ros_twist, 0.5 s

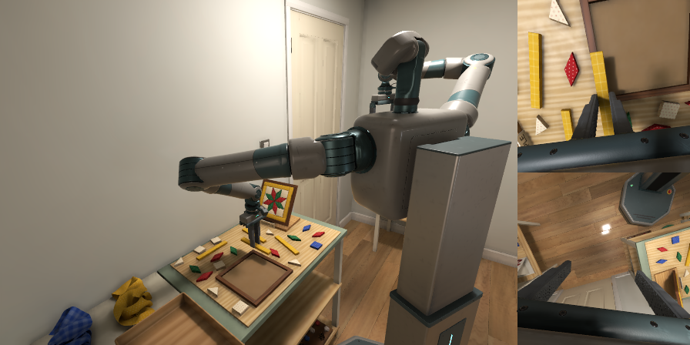R 489 -409 532, 0 0 -100, 0 100 0, 128. L 472 348 81, 1 1 -100, -40 91 0, 22. Base. Camera -470 687 763, 88 -36 -32, -39 -92 -6

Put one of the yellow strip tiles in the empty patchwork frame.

right_twist: {linear: {x: 0.000, y: 0.000, z: 0.000}, angular: {x: 0.00, y: 0.00, z: 0.00}}
right_gripper: {position: 0.128}
left_twist: {linear: {x: -0.097, y: -0.025, z: -0.049}, angular: {x: -0.01, y: 0.01, z: 0.03}}
left_gripper: {position: 0.000}
cmd_vel: {linear: {x: 0.000, y: 0.000}, angular: {z: 0.000}}
